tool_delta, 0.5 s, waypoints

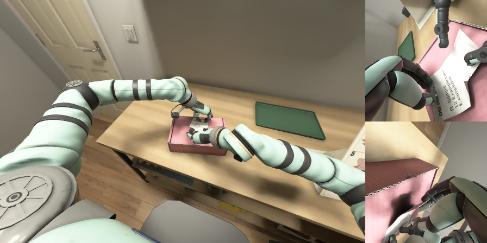R 50 394 285, 3 56 83, -97 21 -10, 33, tips 13 20 105, 17 66 105, 3 64 105. L 69 419 364, 6 99 13, -99 5 12, 13, tips 13 -30 102, 18 -55 104, 4 -56 104. Base. Head 21 42. Camera 512, -3 76 65, 100 5 0

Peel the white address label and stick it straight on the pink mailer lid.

R501500500500501500495t500499499i501490500m501500500 L500501502500500500515t499511502i500494502m500497501 B500500500
